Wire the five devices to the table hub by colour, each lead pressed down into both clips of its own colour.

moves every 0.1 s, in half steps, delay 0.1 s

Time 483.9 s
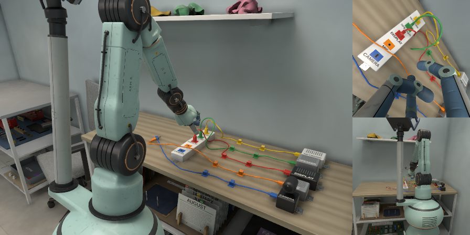C522 R514615506538577552590482461032t500529603i519510646m482510647e468497428

R435500544534548535500
R433500545532548535500
R431502546529548534500
R429506546529550534500
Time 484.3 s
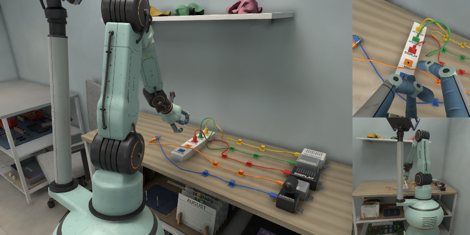C522 R500616516538574556570516430032t500529603i519510646m482510647e468498433

R429508544527550535500
R427508545527550535500
R425510546527552533500
R425512546524552532500
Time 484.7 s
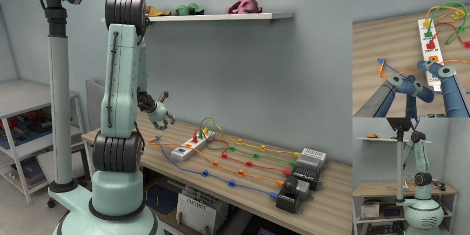C522 R484617526541572555531546417032t500529603i519510646m482510647e466501442

R421514547524554532500
R420516545524554532500
R419518546523556530500
R423522546523556528500
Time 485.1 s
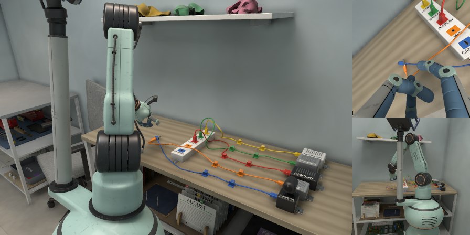C522 R467620536546573550483563424031t500529603i519510646m482510647e458506455

R433536545519554525500
R448550540514552521500
R471564532509540514500
R490572525505526509500
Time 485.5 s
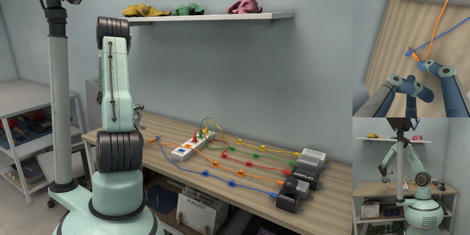C522 R453628545552576540444565449032t500529603i519510646m482510647e448515470

R503566516501512504500
R510554509
R508532504
hold
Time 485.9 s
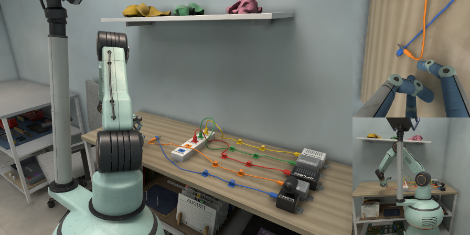C522 R452642549554577534436564458031t500529603i519510646m482510647e444526480

hold
hold
R515510507502498499500
R529518515
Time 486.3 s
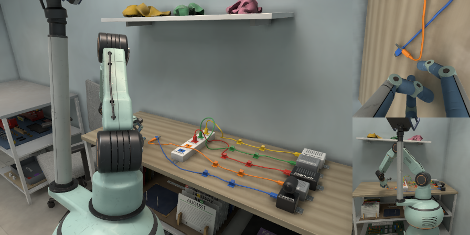C522 R453643549554577535436564457032t500529603i519510646m482510647e444526481

R532520518501498497500
R527518516
R516510509502498499500
hold
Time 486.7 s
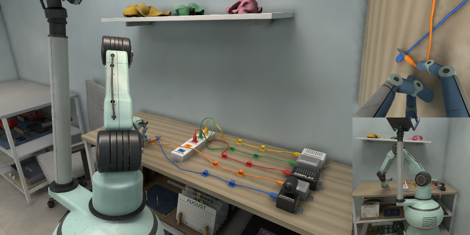C522 R459647552554576536437565457032t500529603i519510646m482510647e446530484

hold
hold
R513500508501500497500
R524502515502502495500
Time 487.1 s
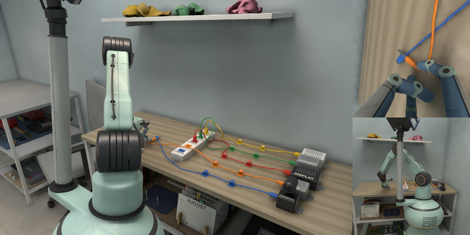C522 R459647553554576537438565457032t500529603i519510646m482510647e447530484

R522508514
R517514511
R512518509502500499500
R508518504
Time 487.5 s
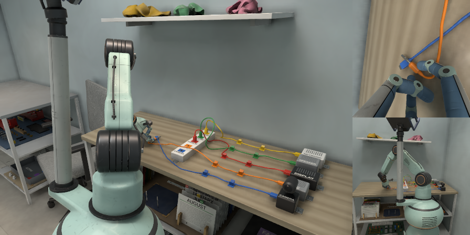C522 R464649555556574537439567458032t500529603i519510646m482510647e448532486

R503512501
hold
R500500500m500501500
hold
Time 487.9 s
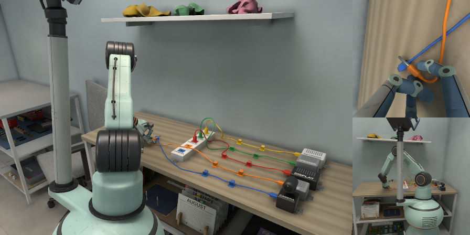C522 R465651556556574538439568459031t500529603i518510646m482510647e448534488

Ri491496501m503499500
Ri480489489m500501500
Ri479488487m517491494
Ri480488485m521488487
Ri480492484
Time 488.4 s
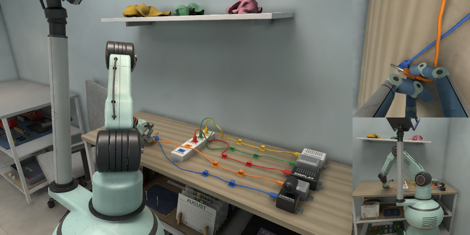C522 R465651556556574538439568459020t500529603i506499640m483508647e448534488

Ri478497484m520492488
Ri479502487m519494490
Ri487508494m517492490
Ri502511507m507489494
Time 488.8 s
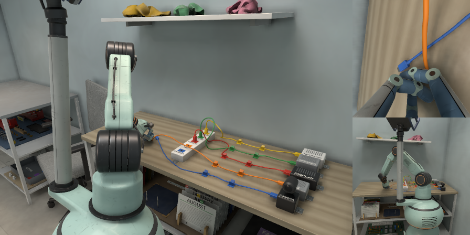C522 R465651556556574538439568459022t500529603i491489626m490509645e448534488

Ri507512510m503487495
hold
hold
hold
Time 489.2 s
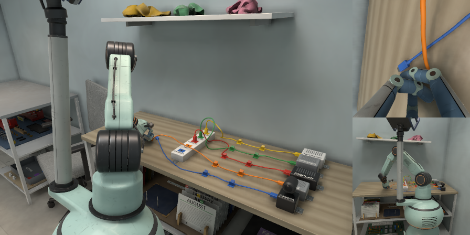C522 R465651556556574538439568459022t500529603i493490628m489510645e448534488

hold
Ri507503510m493503500
Ri520510515m489507499
Ri521511515m490506498
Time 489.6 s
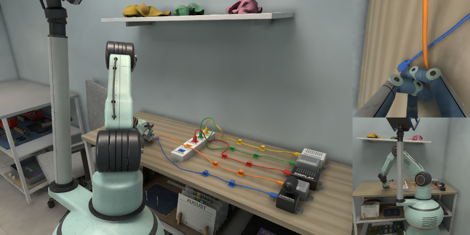C522 R465651556556574538439568459023t500529603i497491633m485512645e448534488

Ri521514512m490507497
Ri520512507m493506499
Rt500500499i512507502m497504502
Ri504502499m506499504
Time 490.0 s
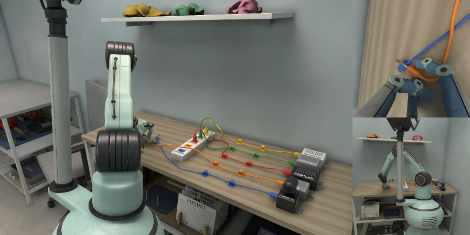C522 R465651556556574538439568459038t500529603i523506648m476517642e448534488

Ri498499499m511496503
Rm512497502
Rm512497501
Rt500500501
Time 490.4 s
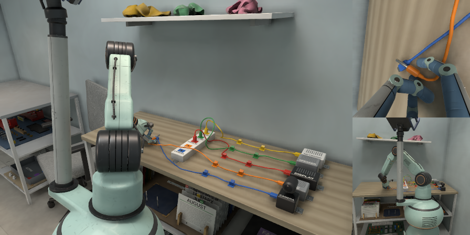C522 R465651556556574538439568459031t500529602i523506647m487512645e448534488

Rm500501501
Rm491504500
Rm488504498
R500494500m488503498
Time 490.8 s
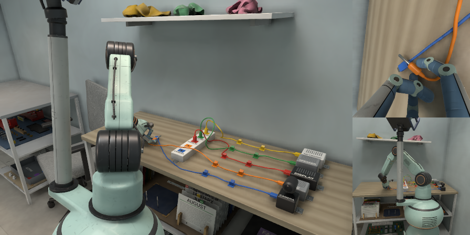C522 R465651556556574538439568459031t500529603i523506647m487512645e448534488

R500488500m488503497
R500490500i499502500m495501501
Ri498503500m501499503
Ri498504500m504497503
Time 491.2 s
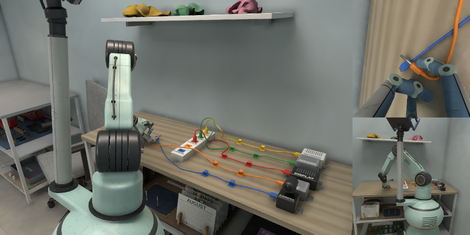C522 R465650556556574538439568459038t500529603i522507647m476515644e449533487

hold
Ri499502500
R504500499
R509500495
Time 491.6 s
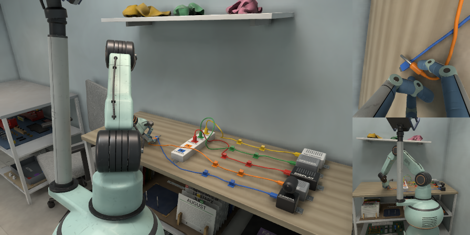C522 R465650556556574538439568459034t500529603i520511647m480512646e449533487

hold
R503500497
R500500500
hold
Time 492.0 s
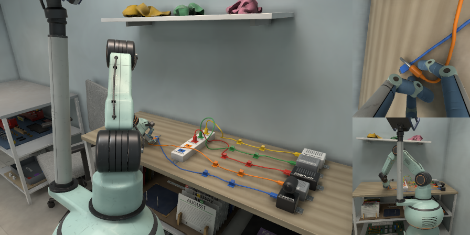C522 R466650555556574538439568459034t500529603i520511647m480512646e449532487

Ri498499500m502499501
hold
hold
Ri499500500m501499500
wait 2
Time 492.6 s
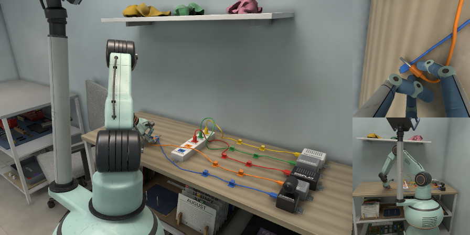C522 R466650555556574538439568459031t500529603i518510647m482511647e449532487

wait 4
R500502500
R503506501
R503508501
R503506501
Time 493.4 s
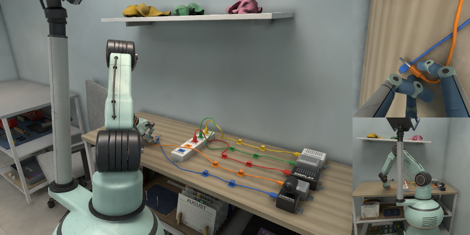C522 R466650555556574538439568459031t500529603i518510647m482511647e449533487

R500504500
hold
hold
hold
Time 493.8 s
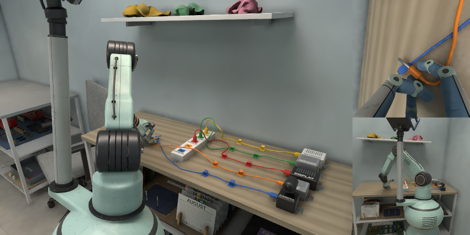C522 R466651555556574538439568459031t500529603i518510647m482510647e449533487

Ri483490494m516491495
Ri479488488m521488488
Ri479488486m521488486
Ri478492485m522492485
Rm524497485
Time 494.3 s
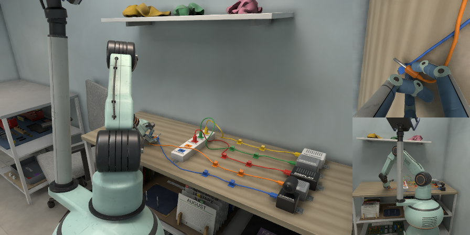C522 R466651555556574538439568459020t500529603i512501643m488501643e449533487

Ri478496487m527501484
Rm526501485
Rt500500499
Ri476500487m523496485
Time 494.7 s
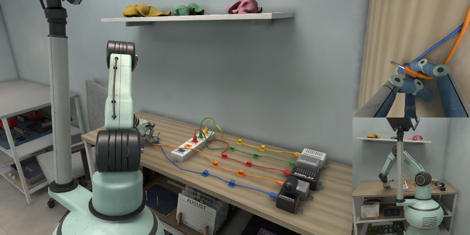C522 R466651556556574538439568459019t500529603i514497643m491504642e449533487

hold
hold
R500484500
R500470500
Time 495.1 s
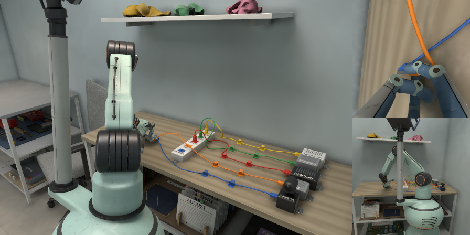C522 R466651556556574538439568459020t500529602i502489634m497513642e449533487

R500466500
R500468500
R500482500
R500494500
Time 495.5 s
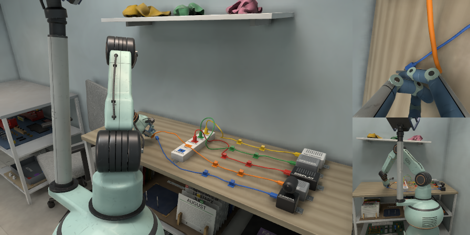C522 R466644556556574538439568459022t500528602i492488626m500514641e450529484

hold
hold
hold
hold
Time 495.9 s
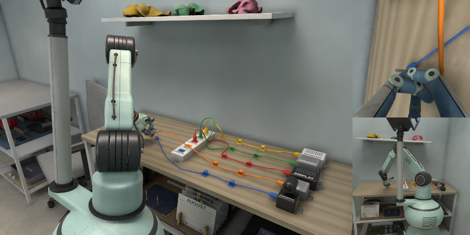C522 R466644556556574538439568459022t500529602i491488626m500513641e450529484

hold
hold
R500502500
R499516498
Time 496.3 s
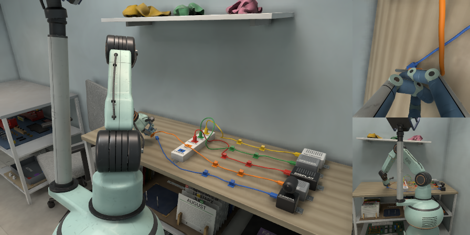C522 R466644556556574538439568459022t500529602i491488626m500513640e450529484

R499528496
R497532497
R497530497
R499518498
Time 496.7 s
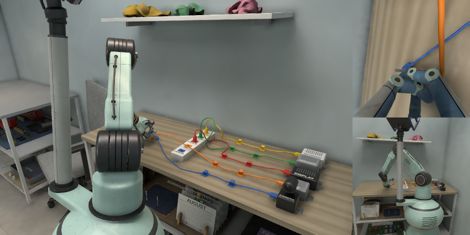C522 R466649555556574538439568459022t500529602i491488626m500513641e449532486

hold
hold
hold
Ri508504510m492504501
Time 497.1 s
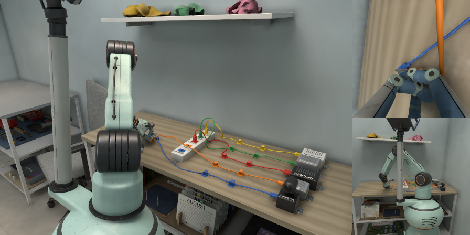C522 R466651555556574538439568459022t500529602i491488626m500513641e449533487

Rt500500501i520510516m489506499
Ri520510516m489505499
Ri522512513m486507501
Ri518511508m492503503
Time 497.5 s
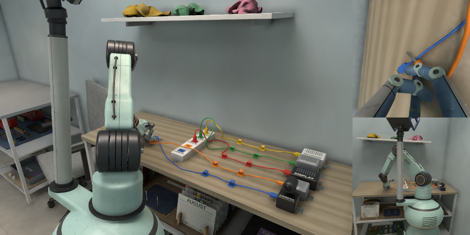C522 R466651555556574538439568459021t500529603i506496640m491518640e449533487

Rt500500499i514509505m497501503
Ri516513504m501499502
Ri516516504
Ri516518504
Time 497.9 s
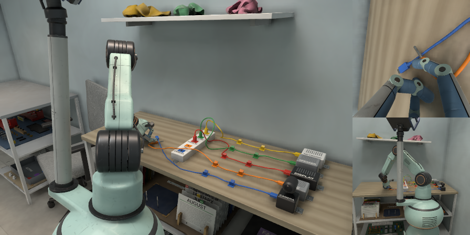C522 R466650555556574538439568459033t500529602i519500645m484521643e449533487

Rt500500501i515521505m501500500
Ri511521506
Ri504520505
R501506497i498519505
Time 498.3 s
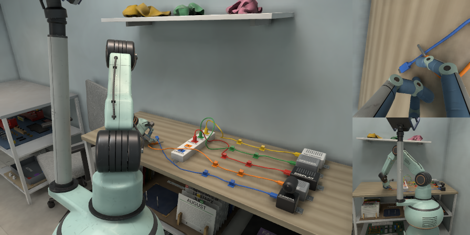C522 R466650555556573538439568459036t500529602i524504646m486520643e449532487

R499494496i494518504
R494480494501502502500i493517504
R485478486499512503500i495510502
R477482476499520503500i500495500
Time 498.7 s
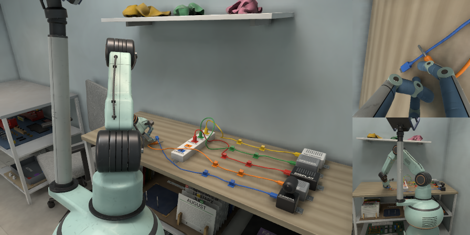C522 R465647554556574538439567459035t500529603i517516649m486520643e449531485

R468488471499522504500i503487497m500499500
R466488470498522505500i503490497m498495502
R468488471497520503500i502497498m497493503
R472490476499516503500i501501499m498493503
